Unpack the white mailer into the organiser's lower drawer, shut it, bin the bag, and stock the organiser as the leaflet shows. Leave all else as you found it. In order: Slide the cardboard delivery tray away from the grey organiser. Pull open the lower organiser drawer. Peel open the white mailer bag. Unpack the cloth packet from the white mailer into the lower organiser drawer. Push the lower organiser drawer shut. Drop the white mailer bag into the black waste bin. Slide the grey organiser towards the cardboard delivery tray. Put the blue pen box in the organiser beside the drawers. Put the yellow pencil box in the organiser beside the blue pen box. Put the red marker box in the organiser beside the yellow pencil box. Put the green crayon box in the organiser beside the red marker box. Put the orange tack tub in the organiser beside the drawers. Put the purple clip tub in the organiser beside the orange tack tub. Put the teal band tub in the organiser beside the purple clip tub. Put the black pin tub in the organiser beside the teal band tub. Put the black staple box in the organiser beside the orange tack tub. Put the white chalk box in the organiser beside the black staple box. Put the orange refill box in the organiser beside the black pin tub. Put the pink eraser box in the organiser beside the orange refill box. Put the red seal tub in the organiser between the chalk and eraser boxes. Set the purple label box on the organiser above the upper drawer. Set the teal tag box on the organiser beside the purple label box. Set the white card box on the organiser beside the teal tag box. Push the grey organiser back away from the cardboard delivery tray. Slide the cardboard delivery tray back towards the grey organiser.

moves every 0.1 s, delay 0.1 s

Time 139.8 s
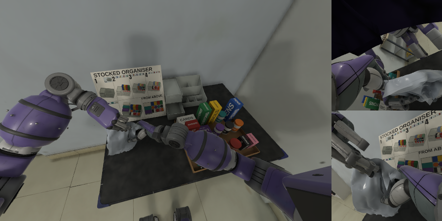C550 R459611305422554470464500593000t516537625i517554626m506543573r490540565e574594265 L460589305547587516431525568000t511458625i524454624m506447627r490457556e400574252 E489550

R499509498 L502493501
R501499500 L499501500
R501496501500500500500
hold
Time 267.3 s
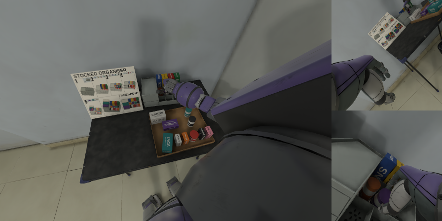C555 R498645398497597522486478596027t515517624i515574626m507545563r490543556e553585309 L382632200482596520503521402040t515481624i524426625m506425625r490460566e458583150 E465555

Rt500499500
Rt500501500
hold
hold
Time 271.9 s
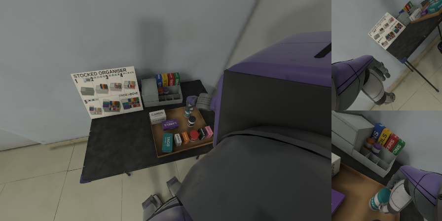C555 R536645356500600500486500599022t515520624i515572626m507544569r490541561e597568290 L382632200482596520503521402040t515481624i524426625m506425625r490460566e458583150 E465555

R499499501m500500497r500501497
R496490508
R491479517
R486471526501500500500m500501497r500501498
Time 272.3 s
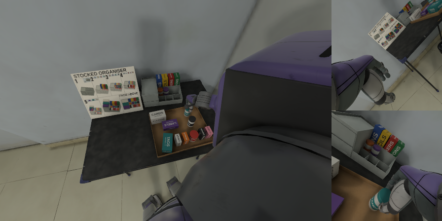C555 R534641359500600500486500599022t515520625i515572626m507544565r490542558e596567293 L382632200482596520503521402040t515481624i524426625m506425625r490460566e458583150 E465555

R483469531
R480471537503500500500
R478479539505500501500
R477489541507500501500
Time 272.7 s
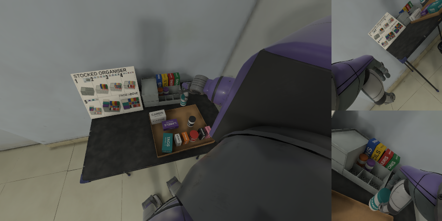C555 R525629374499600504486496599023t515520625i515572626m507545563r490542556e588569302 L382632200482596520503521402040t515481624i524426625m506425625r490460566e458583150 E465555

R476497543508500501500
R476505542509500501500
R478510538510500502500
R482511531509500502500e472513508
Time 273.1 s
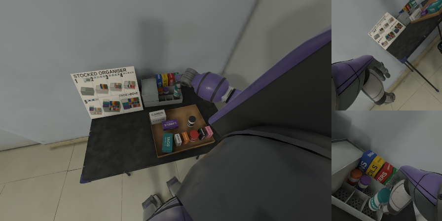C555 R515630393497599516486484598023t515520625i515572626m507545563r490542556e573577308 L382632200482596520503521402040t515481624i524426625m506425625r490460566e458583150 E465555

R487509521507500501500
R493505511
hold
hold
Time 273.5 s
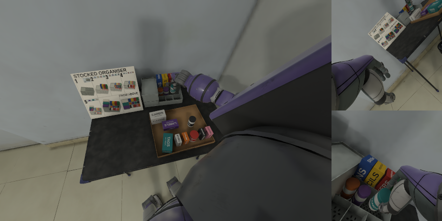C555 R512632399496598522486478597023t515520625i515572626m507545563r490542556e568579309 L382632200482596520503521402040t515481624i524426625m506425625r490460566e458583150 E465555

hold
hold
R498510501501500499500
R496520502
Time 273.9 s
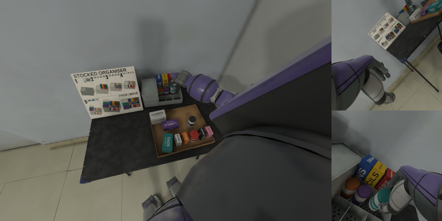C555 R511634399497597522486477596023t515520625i515572626m507545563r490542556e566580309 L382632200482596520503521402040t515481624i524426625m506425625r490460566e458583150 E465555

R495524502
R495522502
R497518501501500500500
R499511500t500506499i500493499r500501500
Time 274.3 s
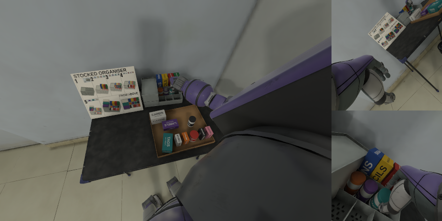C555 R509642400497597522486477596023t515520625i515572626m507545563r490542556e562583308 L382632200482596520503521402040t515481624i524426625m506425625r490460566e458583150 E465555

R500506500t500502500i500498500r500501500
Rt500499500i500501500r500499500
Rt500499500r500499500
Rt500498500i500502500
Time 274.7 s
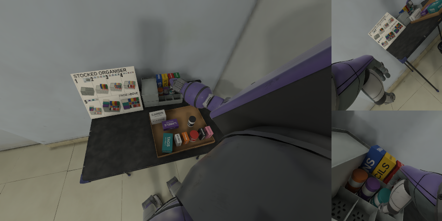C555 R509645400497597523486477596025t515519625i515574626m507545563r490542556e560584308 L382632200482596520503521402040t515481624i524426625m506425625r490460566e458583150 E465555

Rt500497500i500502500
hold
Rt500499500i500502500m500499503r500499503
Rt500501500i500501500m500499507r500499505
Rm500499508r500498506
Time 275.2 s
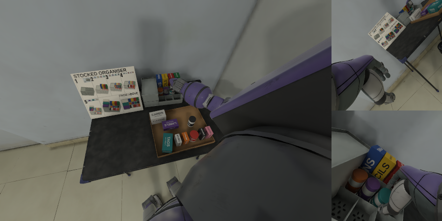C555 R509645400497597523486477596028t515516625i515576626m507544564r490541557e560584308 L382632200482596520503521402040t515481624i524426625m506425625r490460566e458583150 E465555

Rm500500506r500499506
Rm500500505r500500505
Ri500499500
R500498500r500500502
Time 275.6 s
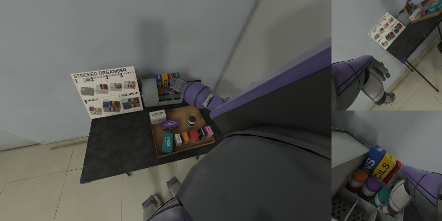C555 R509645400497597523486477596027t515518625i515576626m507543572r490540564e560584308 L382632200482596520503521402040t515481624i524426625m506425625r490460566e458583150 E465555

R500488498
R502479494499500500500t500498500i500502500
R508482483498500499500t500494500i500506500
R514489470497500499500
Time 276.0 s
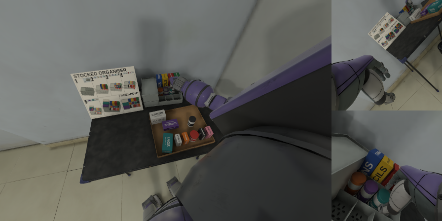C555 R510639398497597523486477596028t515517625i515577626m507543574r490540566e566582307 L382632200482596520503521402040t515481624i524426625m506425625r490460566e458583150 E465555

R518495461496500500500e537491484
R521498457495500500500
R522499456494500500500
R521499455494500499500
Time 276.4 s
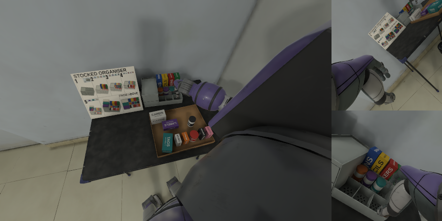C555 R518637381498599517486483598035t515512625i515581626m507543574r490540566e581578299 L382632200482596520503521402040t515481624i524426625m506425625r490460566e458583150 E465555

R522499454494500499500
R522500454495500499500
R522500456495500500500e530476484
R522499455494500500500e529472485
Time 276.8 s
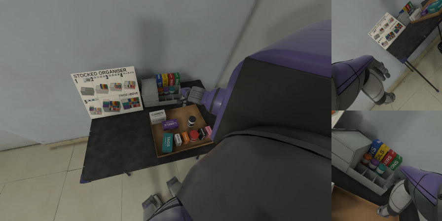C555 R528636361499600510486490598035t515512625i515581626m507543574r490540566e595570291 L382632200482596520503521402040t515481624i524426625m506425625r490460566e458583150 E465555

R521499455494500499500e525473485
R521499458495500499500
R517500466496500499500
R512500476497500500500
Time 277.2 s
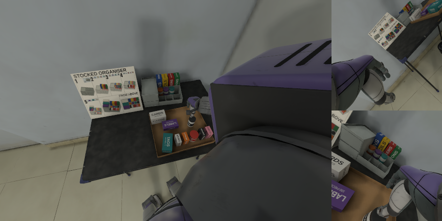C555 R536636344500600503486497599035t515512625i515581626m507543574r490540566e603561286 L382632200482596520503521402040t515481624i524426625m506425625r490460566e458583150 E465555

R506500488498500500500
hold
hold
hold
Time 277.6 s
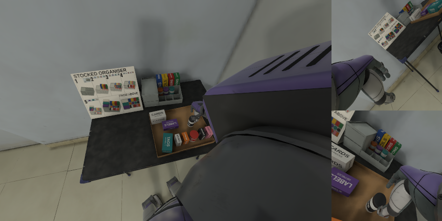C555 R539635337500600500485500599035t515512625i515581626m507543574r490540566e606558282 L382632200482596520503521402040t515481624i524426625m506425625r490460566e458583150 E465555

R500511500
R500521500
R500522500
R500519500
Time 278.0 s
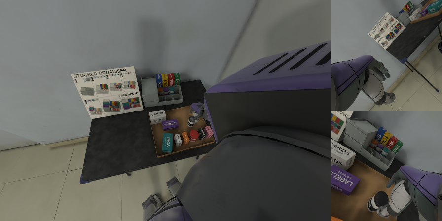C555 R539640337500600500485500599035t515512625i515581626m507543574r490540566e605561281 L382632200482596520503521402040t515481624i524426625m506425625r490460566e458583150 E465555

R500511500
R500504500
hold
Rt500505500i500497500
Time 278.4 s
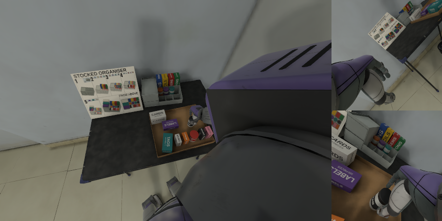C555 R539645337500600500485500599035t515512625i515581626m507543574r490540566e603565280 L382632200482596520503521402040t515481624i524426625m506425625r490460566e458583150 E465555

Rt500507500i500495500
hold
Rt500505500i500494500
Rt500504500i500493500
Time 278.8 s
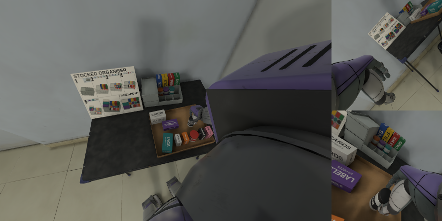C555 R539645337500600500485500599026t515519625i515576626m507543574r490540566e603565280 L382632200482596520503521402040t515481624i524426625m506425625r490460566e458583150 E465555

Rt500504500i500493500
Rt500500499i500497499
Rt500505499i500494499r500500499
Rt501510498i501490498m500500497r500500497
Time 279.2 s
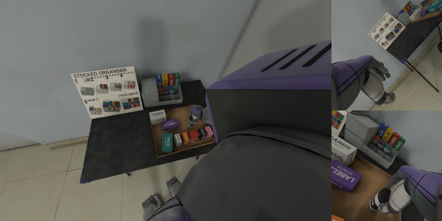C555 R539645337500600500485500599024t515519625i515573626m507543574r490540566e603565280 L382632200482596520503521402040t515481624i524426625m506425625r490460566e458583150 E465555

Ri501491498
Ri501491498m500500497r500500497
Rm500500497r500500497
Rm500500497
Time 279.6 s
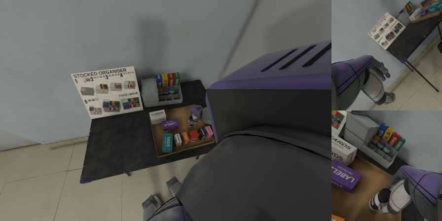C555 R539645337500600500485500599022t515520624i515571625m507543570r490540562e603565280 L382632200482596520503521402040t515481624i524426625m506425625r490460566e458583150 E465555

Rm500500497r500500497
Rm500500497r500501497
R500499502
R497493512t500510499m500500497r500501498e498495514
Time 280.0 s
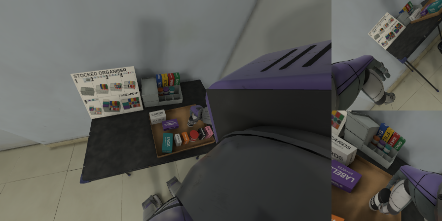C555 R539645337500600500485500599022t515520624i515571625m507544567r490541559e603565280 L382632200482596520503521402040t515481624i524426625m506425625r490460566e458583150 E465555

R493487525
R489483536m500501497r500501498
R487481542501500500500
R486480545502500500500
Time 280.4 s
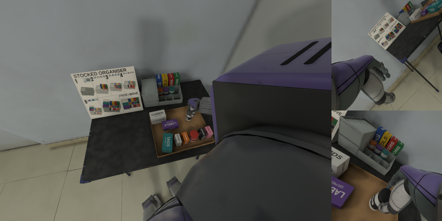C555 R535638352500600501485499599023t515520625i515572625m507544563r490542556e600564290 L382632200482596520503521402040t515481624i524426625m506425625r490460566e458583150 E465555

R486481545503500500500
R486483546504500501500
R486485546506500501500
R485486547507500501500
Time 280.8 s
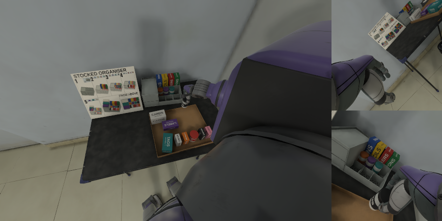C555 R528631372499600507486493599023t515520625i515572625m507545563r490542556e591568299 L382632200482596520503521402040t515481624i524426625m506425625r490460566e458583150 E465555

R486488545508500501500
R486489545508500501500
R486489544508500501500
R489492534507500501500
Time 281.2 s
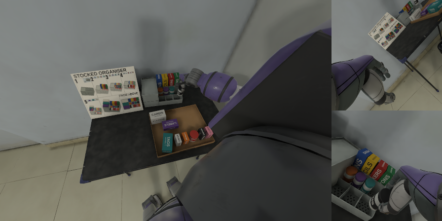C555 R522626392498599517486483597023t515520625i515572625m507545563r490542556e580573307 L382632200482596520503521402040t515481624i524426625m506425625r490460566e458583150 E465555

R492495524506500501500
R496498512
hold
hold
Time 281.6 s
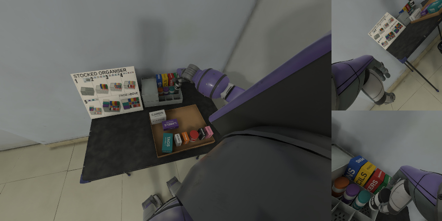C555 R520625399497598522486478596023t515520625i515572625m507545563r490542556e575574309 L382632200482596520503521402040t515481624i524426625m506425625r490460566e458583150 E465555

hold
R501501500
R502503500
R501505500501500500500
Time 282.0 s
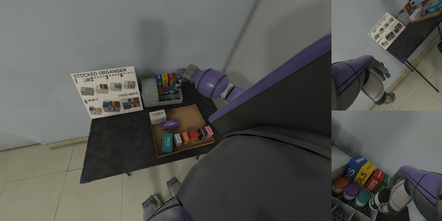C555 R520625399497597522486478596023t515520625i515572625m507545563r490542556e576575309 L382632200482596520503521402040t515481624i524426625m506425625r490460566e458583150 E465555

R500505501
R500506501e499499502
R500506501e499499502
R500505501
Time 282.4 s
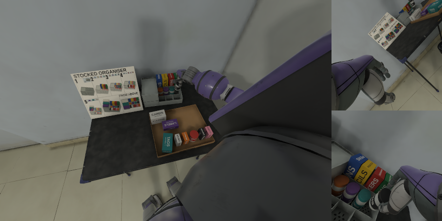C555 R520627399497597523486477596023t515520625i515572625m507545563r490542556e575575308 L382632200482596520503521402040t515481624i524426625m506425625r490460566e458583150 E465555

R500505500
R500504500
hold
hold
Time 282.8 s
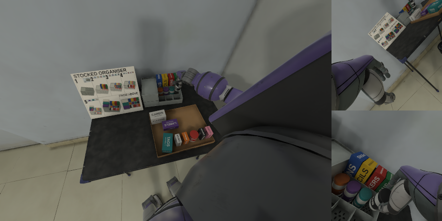C555 R520629399497597523486477596023t515520625i515572625m507545563r490542556e575576308 L382632200482596520503521402040t515481624i524426625m506425625r490460566e458583150 E465555

hold
R500509501
R500517503
R499521503
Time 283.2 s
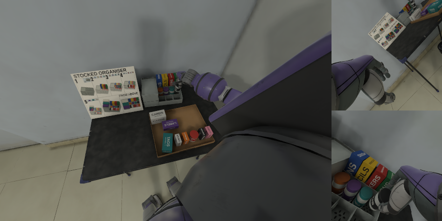C555 R520633400497597523486477596023t515520625i515572625m507545563r490542556e573577308 L382632200482596520503521402040t515481624i524426625m506425625r490460566e458583150 E465555

R499521502
R500520502
R500518502
R499514501
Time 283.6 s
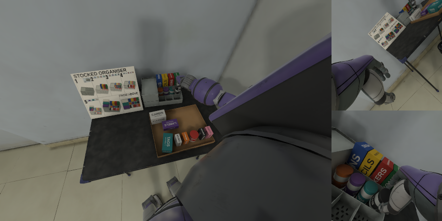C555 R520641401497597523486477596023t515520625i515572625m507545563r490542556e569580308 L382632200482596520503521402040t515481624i524426625m506425625r490460566e458583150 E465555

R499510501t500507499i501493499r500501500
R500505501t500502500i500498500
Rt500499500i500501500r500499500
Rt500499500i500501500r500499500
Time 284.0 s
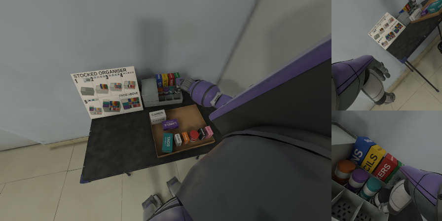C555 R520645401497597523486477596024t515519625i515572626m507545563r490543556e566581307 L382632200482596520503521402040t515481624i524426625m506425625r490460566e458583150 E465555

Rt500498500i500502500
Rt500498500i500502500
Rt500498500i500502500
Rm500500501
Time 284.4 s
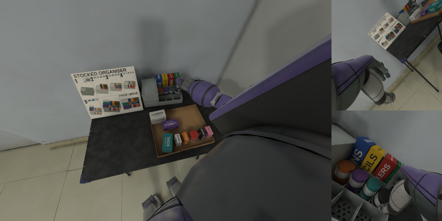C555 R520645401497597523486477596028t515517625i515575626m507545563r490542556e566581307 L382632200482596520503521402040t515481624i524426625m506425625r490460566e458583150 E465555

hold
hold
R501487497
R502477492499500500500t500498500i500502500r500500501
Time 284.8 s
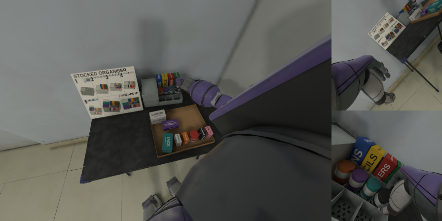C555 R520644401497597523486477596028t515516625i515576626m507545564r490542556e566581307 L382632200482596520503521402040t515481624i524426625m506425625r490460566e458583150 E465555

R508481478498499501500t500493500i500508500m500499505r500499505
R514492463496498502500t500491500i500510500m500499507
R518498453496498502500m500499507r500499506e541485479
R519501450495498502500m499500505r500499505
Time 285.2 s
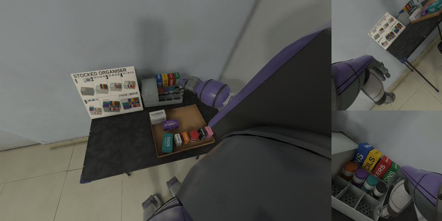C555 R524637389495598519484480597039t515510625i515584626m507543569r490541561e578578303 L382632200482596520503521402040t515481624i524426625m506425625r490460566e458583150 E465555

R520502448495498502500m499500504r500500504
R520502447495498502500r500500503
R520502448495498502500
R520502448495498502500
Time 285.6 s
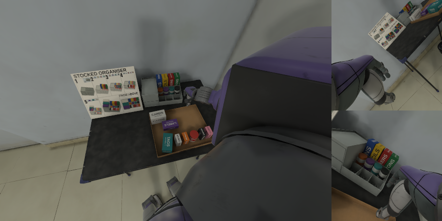C555 R533638367492599513482486597042t515507625i515586626m506543574r490540566e594570293 L382632200482596520503521402040t515481624i524426625m506425625r490460566e458583150 E465555

R520502449495498502500
R520502449495498502500
R520502447494498503500e521478466
R520501449495498502500e517478465
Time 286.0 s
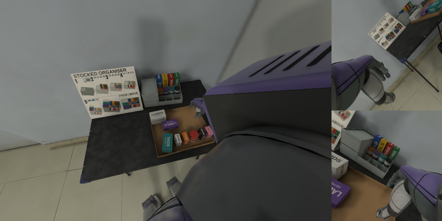C555 R543639341488599505479493598042t515507625i515586626m506543574r490540566e608558275 L382632200482596520503521402040t515481624i524426625m506425625r490460566e458583150 E465555

R519502450495498502500e514480462
R519502451495498502500e511480462
R516501460496498502500e507483468
R512502471e504487477
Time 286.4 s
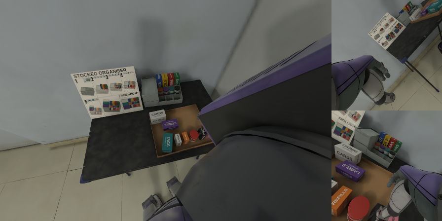C555 R550639321485599498476498597042t515507625i515586626m506543574r490540566e613550260 L382632200482596520503521402040t515481624i524426625m506425625r490460566e458583150 E465555

R506501485e502493489
R501500496499500500500e501498497
R500501499e500500501
hold
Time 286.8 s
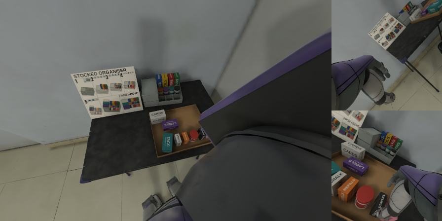C555 R552639317485599497476500597042t515507625i515586626m506543574r490540566e613548256 L382632200482596520503521402040t515481624i524426625m506425625r490460566e458583150 E465555

hold
R500510501500499500500
R501520501
R500522501500499500500
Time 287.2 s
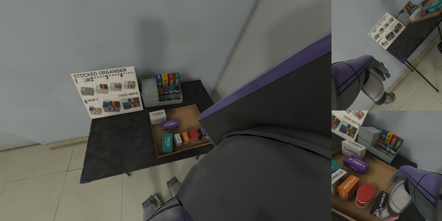C555 R552643317485599496475500597042t515507625i515586626m506543574r490540566e612551257 L382632200482596520503521402040t515481624i524426625m506425625r490460566e458583150 E465555

R500517500
R500510500
hold
hold
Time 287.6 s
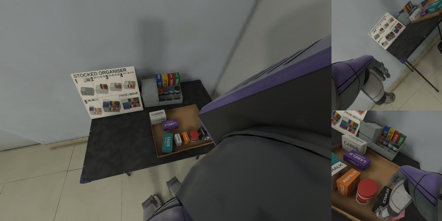C555 R552648317485599496475500597042t515507625i515586626m506543574r490540566e611555257 L382632200482596520503521402040t515481624i524426625m506425625r490460566e458583150 E465555

Ri500498500
Rt500503500i500496500
hold
Ri500496500
Rt500502500i500496500
Rt500502500i500495500
